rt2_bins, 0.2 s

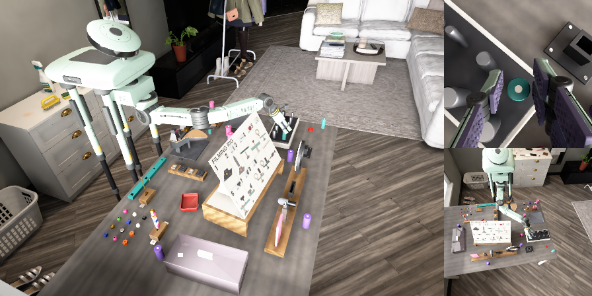R 935 301 122, 41 35 -84, 65 -76 0, 31. Base. Camera 1183 -1060 1063, -35 70 -62, 92 39 -6

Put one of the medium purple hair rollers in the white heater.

0 111 113 144 128 128 128 188 128 128 128
